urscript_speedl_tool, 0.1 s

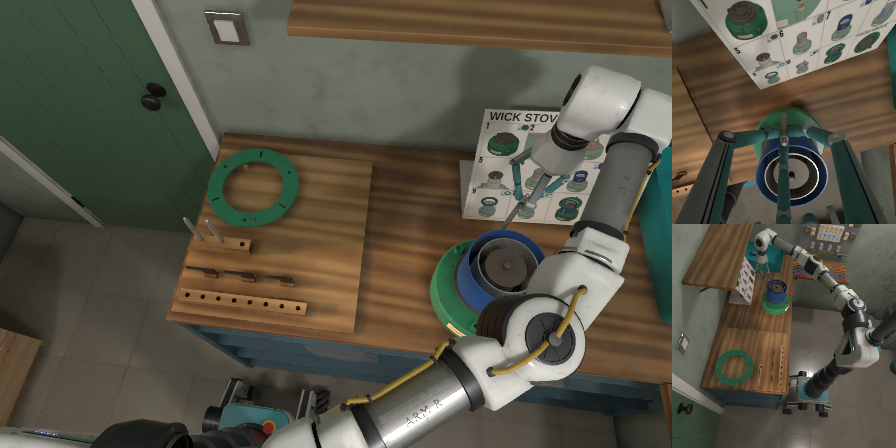R 353 767 432, 0 100 0, 58 0 -81, 7, tips 0 -9 200, 9 5 200, -9 5 200. Base. Camera 1893, -4 89 45, 100 4 0

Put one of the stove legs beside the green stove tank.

speedl(in_tool([0.028, 0.231, 0.012, -0.02, -0.03, 0.05]), a=5)
rq_move(255)
set_thumb([0.000, 0.000, 0.000])
set_index([0.000, 0.000, 0.000])
set_middle([0.000, 0.000, 0.000])
set_base([0.000, 0.000, 0.00])
